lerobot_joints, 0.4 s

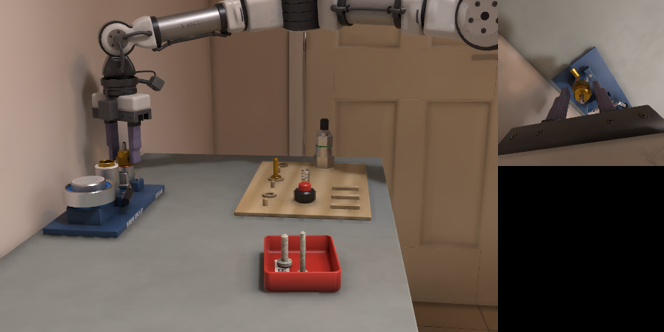R joints 31 95 -104 59 -79 80 -41, 901 -34 83, 0 0 -100, -92 39 0, 44. Torso joints 659. Base. Camera 474 1038 360, 16 -95 -26, -99 -16 -2
{"j1.pos": 31.4, "j2.pos": 94.6, "j3.pos": -104.1, "j4.pos": 58.7, "j5.pos": -78.6, "j6.pos": 80.2, "j7.pos": -41.2, "grip.pos": 40, "t1.pos": 659.0, "forward.pos": 0.0, "left.pos": 0.0, "turn_left.pos": 0.0}

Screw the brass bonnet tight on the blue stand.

{"j1.pos": 31.7, "j2.pos": 93.9, "j3.pos": -102.9, "j4.pos": 58.8, "j5.pos": -79.6, "j6.pos": 80.8, "j7.pos": -64.4, "grip.pos": 40, "t1.pos": 659.0, "forward.pos": 0.0, "left.pos": 0.1, "turn_left.pos": 0.0}
